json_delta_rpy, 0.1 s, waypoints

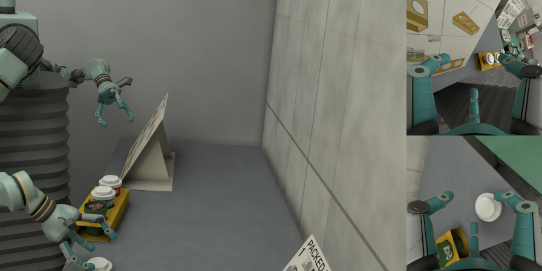R 169 -572 59, 72 -17 -67, -65 15 -74, 84, tips 0 -51 147, 42 25 147, -43 25 147. L 385 23 228, 13 -81 -57, -4 -58 81, 98, tips 0 57 147, 49 -28 147, -49 -28 147. Base. Camera -74 -1619 683, 42 86 -29, 91 -42 6

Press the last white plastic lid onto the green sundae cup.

{"right": {"position": {"x": 11.1, "y": -3.0, "z": -16.2}, "rotation": {"roll": -0.2, "pitch": 0.2, "yaw": 0.3}, "grip": 0.55, "thumb": {"thumb_x": 0.0, "thumb_y": 2.3, "thumb_z": -0.5}, "index": {"index_x": -1.3, "index_y": -0.6, "index_z": 0.0}, "middle": {"middle_x": 2.6, "middle_y": -1.2, "middle_z": 0.0}}, "left": {"position": {"x": -0.5, "y": -0.5, "z": 0.2}, "rotation": {"roll": 0.1, "pitch": 0.3, "yaw": 0.5}, "thumb": {"thumb_x": 0.0, "thumb_y": -0.3, "thumb_z": 0.1}, "index": {"index_x": 0.3, "index_y": -0.3, "index_z": 0.0}, "middle": {"middle_x": -0.4, "middle_y": -0.1, "middle_z": 0.0}}, "base": {"forward": -0.1, "left": 0.0, "turn_left": 0.0}}
